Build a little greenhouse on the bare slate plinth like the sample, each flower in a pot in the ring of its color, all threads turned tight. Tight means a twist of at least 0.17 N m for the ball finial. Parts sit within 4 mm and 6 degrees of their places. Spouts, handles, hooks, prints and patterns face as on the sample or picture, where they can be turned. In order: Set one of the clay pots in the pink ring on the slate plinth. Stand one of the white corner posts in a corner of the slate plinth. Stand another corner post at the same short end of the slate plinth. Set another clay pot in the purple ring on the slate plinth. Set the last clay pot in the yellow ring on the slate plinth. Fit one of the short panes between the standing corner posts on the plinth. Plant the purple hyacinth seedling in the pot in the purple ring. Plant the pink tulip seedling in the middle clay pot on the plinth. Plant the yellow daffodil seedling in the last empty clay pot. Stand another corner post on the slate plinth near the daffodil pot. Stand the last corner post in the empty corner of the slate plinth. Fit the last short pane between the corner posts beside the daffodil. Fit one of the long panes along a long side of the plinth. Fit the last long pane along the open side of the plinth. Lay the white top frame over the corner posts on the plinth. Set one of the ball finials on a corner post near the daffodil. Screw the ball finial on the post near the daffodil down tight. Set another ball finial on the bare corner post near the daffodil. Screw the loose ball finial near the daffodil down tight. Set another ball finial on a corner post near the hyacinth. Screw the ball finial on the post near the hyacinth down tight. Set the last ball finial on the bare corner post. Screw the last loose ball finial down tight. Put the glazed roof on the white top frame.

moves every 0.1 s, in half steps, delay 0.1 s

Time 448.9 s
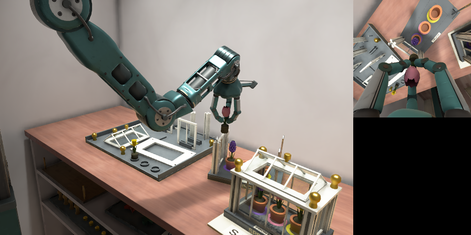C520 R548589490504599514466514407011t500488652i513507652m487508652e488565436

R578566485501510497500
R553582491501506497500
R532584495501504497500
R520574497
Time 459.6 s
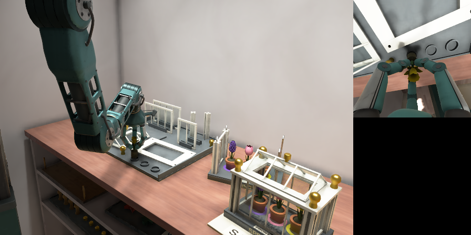C520 R460627512500600500505500400011t500486652i513508653m488507652e446582432

R500498500
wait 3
R500498500
Re502508503
Re500514504
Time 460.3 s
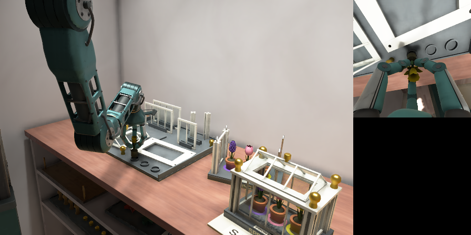C520 R460626512499600500505500400011t500486652i513508653m488507652e446582432

Re501518506
Re501520506
Re502526508
Re503530510
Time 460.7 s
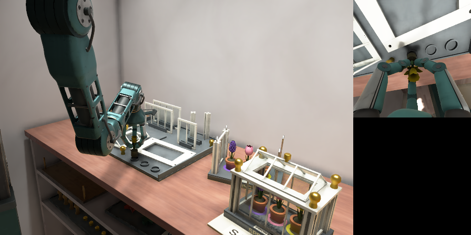C520 R460626512499600500505500400011t500486652i513508653m488507652e446586433

Re503532512
Re504532514
Re505534516
R500498500e504536518
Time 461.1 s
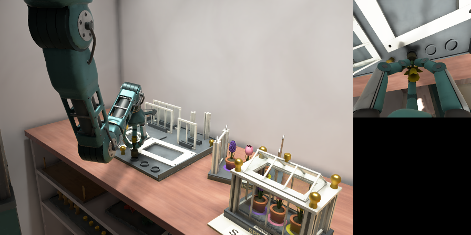C520 R460626512500600500505500400011t500486652i513508653m488507652e447592435

Re504536518
Re505534520
Re505534520
Re506534522
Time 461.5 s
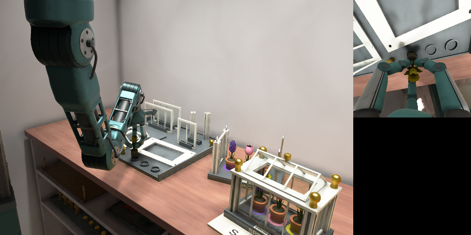C520 R460626512500600500505500400011t500486652i513508653m488507652e447600438

Re506534525
Rm504499498e506534525
Re507532526
R500500500e507532526
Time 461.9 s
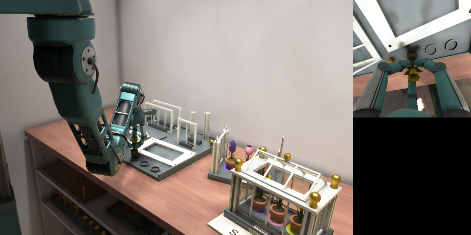C520 R460626512500600500505500400011t500486652i513508653m488507652e449607443

Re507530526
Re507530526
R500500500e506524525
Re505520520
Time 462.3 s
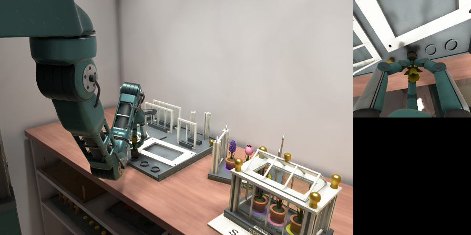C520 R460626512500600500505500400011t500486652i513508653m488507652e450614448

Re505514516
Re504512514
Re503510512
R500502500
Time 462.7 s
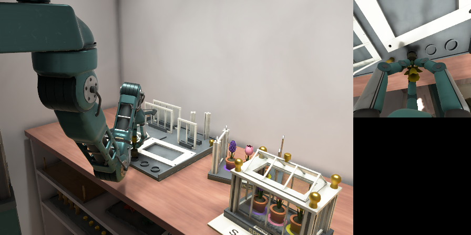C520 R460626512500600500505500400011t500486652i513508653m488507652e451617452

hold
hold
hold
R511496495
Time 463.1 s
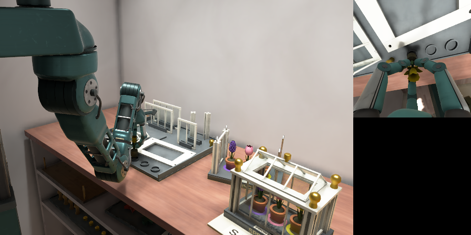C520 R460626512499600500505500400011t500486652i513508653m488507652e451618452

R526488493502502499500i494497497m504499498
R547476488506506499500i494497497m504499498
R566468481510508497500i495497497m504499498
R583460475513510494500m504499498
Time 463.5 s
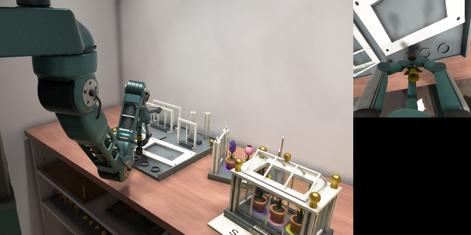C520 R467623511500600503503503400011t500486652i513507652m488507652e454617452

R594454473515510493500m504499499
R597450474514510492500m504499499
R597450474514512492500m504499499
R596452472511512491500m505499498
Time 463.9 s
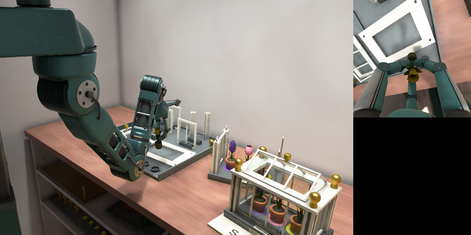C520 R487613505506599513496513401011t500486652i513507652m488507652e464615452

R597452471510512489500m505499498
R598452473508512490500m505499498
R598452476506512491500i495498498m505499498
R598452476503512493500i495498498m505499498
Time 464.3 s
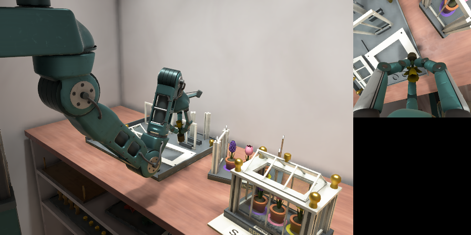C520 R507603500514597519488521403011t500486652i513507652m488507652e476611450

R597450474500512496500i495498498m505499498
R597450474496512498500i495498498m505499498
R598454476496512500500i495498498m505499498
R602464475493512504500i495498498m505499498
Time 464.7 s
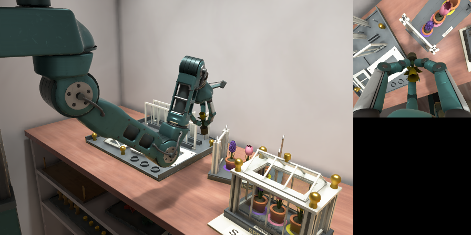C520 R528592494517597517480520404011t500486652i513508652m488507652e490601450

R605476473491512508500i494498497m505499498
R607494472490512511500m505499498
R607512472488512512500i495498498m505499498
R608522474488514512500i495498498m505499498
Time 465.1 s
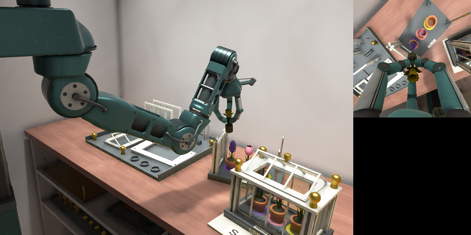C520 R550589488511599509471512405011t500486652i513507652m488507652e503588447

R607526475490514511500i495498498m505499498
R602536475493512511500i495498498m505499498
R591548477493510511500i495498498m505499498
R568566482495508508500i495498498m505499498
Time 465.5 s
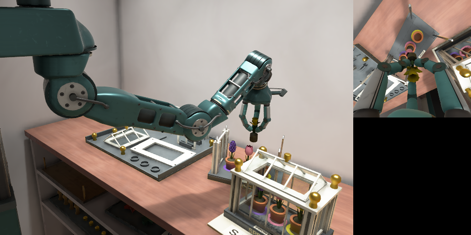C520 R571595483502600501462502408011t500486652i513508652m488507652e512576443

R547578488i494498498m505499498
R527576495501502497500m505499498
R515564498501502497500m505499498
R509546499i495498497m505499498
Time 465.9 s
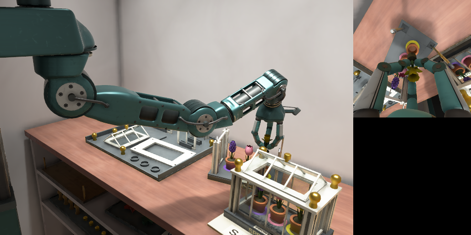C520 R580610480499600500459500409011t500486652i513507653m488507652e515571440

R506528499i495498497m505499498
R503512501i495498497m505499498
Ri495498498m505499498
R498500501i495498498m505499498
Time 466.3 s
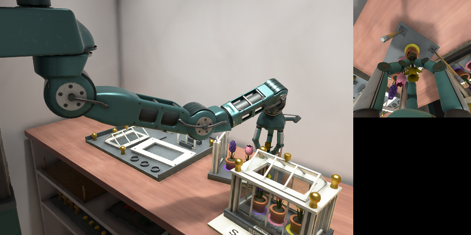C520 R581615480500600500458500409011t500486652i513507652m488507652e515573439

Ri495498498m505499498
Ri494498498m505499498
Ri494498498m505499498
Ri495498498m505499498
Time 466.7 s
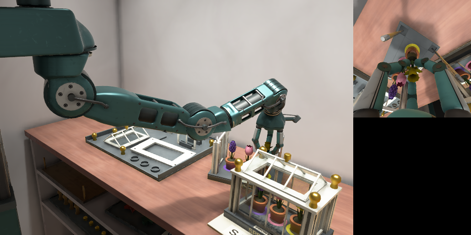C520 R581615480500600500458500409011t500486652i513507652m488507652e515573440

Rm505499498
Rm505499498
R498506501496500500500i495498497m505499498
R498512501494500501500m505499498
R499526503i495498498m505499498
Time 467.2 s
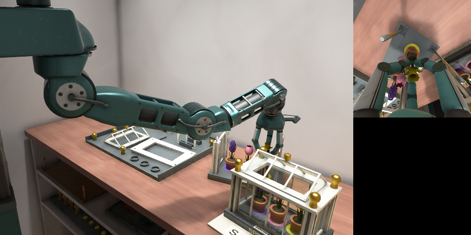C520 R581616480499600498459498409011t500486652i513507652m488507652e515573440

R500536500498502501500i495498498m505499498
R500536500i495498498m505499498
R500528500i494498498m505499498
R500520500i494498498m505499498
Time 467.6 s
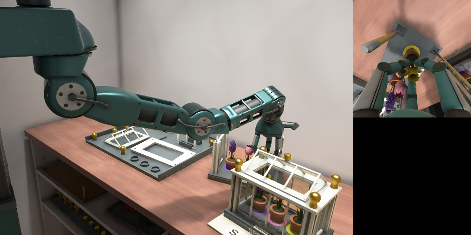C520 R581623480499600497458496409011t500486652i513508652m488507652e514574440

R500514500i495498498m505499498
R500506500m505499498
Rm505499498
Rm505499498
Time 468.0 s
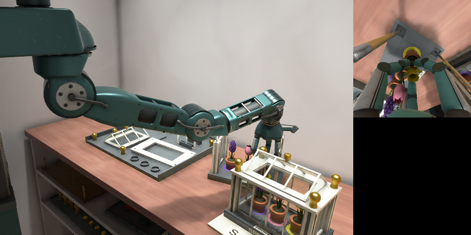C520 R581625480499600497458497409011t500486652i513507652m488507652e514575440

Rm505499498
Rm505499498
Ri495498498m504499499
Ri495498498m504499499
Rm504499498
Rt500501499i496499498m503500498
Rt500501500i499499500m501500500
Rt500499500i501500500m499500500
R500502500t500499500i501501500m499501500
Rt500498500i502501500m498501500
Rt500497500i502501500m497501500
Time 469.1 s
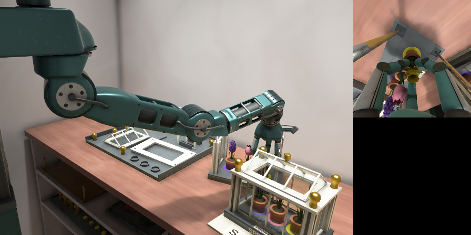C520 R581625480499600497458496409014t500485652i514508653m487507652e514575440

Rt500494500i505503500m494503500
Rt500489500i509505500m490506500
Rt500490500i509505500m490506500
Rm493504500
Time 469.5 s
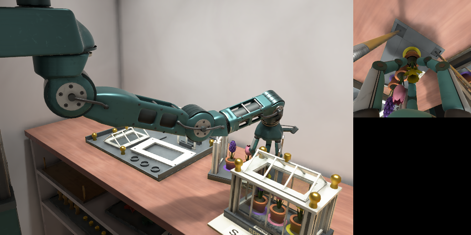C520 R581625480499600497458497409029t500476652i520512653m480511652e514575440

hold
hold
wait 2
R500488500
R500470500
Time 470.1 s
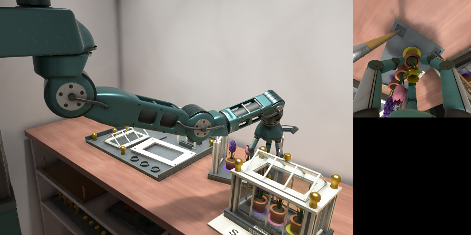C520 R581625480499600497458497409040t500472652i525514653m475514652e514575440

R500444500
R500426500
R500412500
R500408500
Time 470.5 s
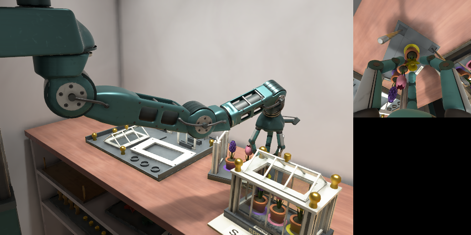C520 R581615480499600497458497409040t500472652i525514653m475514652e515572441

R498420501
R498436501
R498456501
R500472500
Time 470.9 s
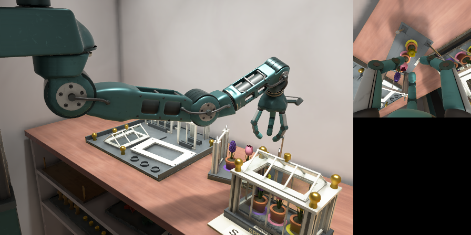C520 R581598480499600497458497409040t500472652i525514653m475514652e517563442

R500488500
hold
hold
B500500501
B500500508
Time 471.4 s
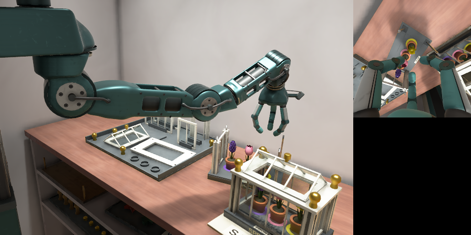C520 R581595480499600497458497409040t500472652i525514653m475514652e518560442

B500500521
B500500537
R498500504499498498500 B500500551
B500500562
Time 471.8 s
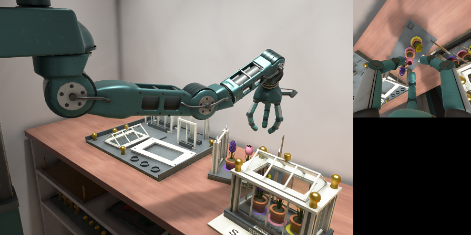C520 R576595488499600497463497407040t500472652i525514653m475514652e515560447

R498500504 B500500569
B500500574
R498498501 B500500575
B499500574
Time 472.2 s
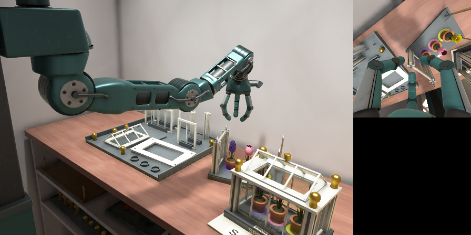C520 R556595517500600496482497402040t500472652i525514653m475514652e504561464

B499500569
B500500560
B500500548
R503500498 B500500535
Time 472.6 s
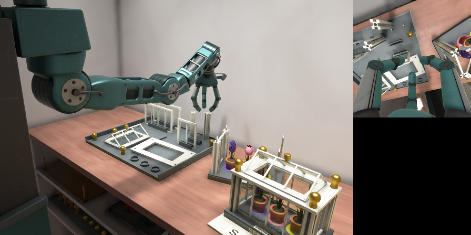C520 R528594541501600496502496400040t500472652i525514653m475514652e488561479

B500500520
R503500498
R503500498
R503500498
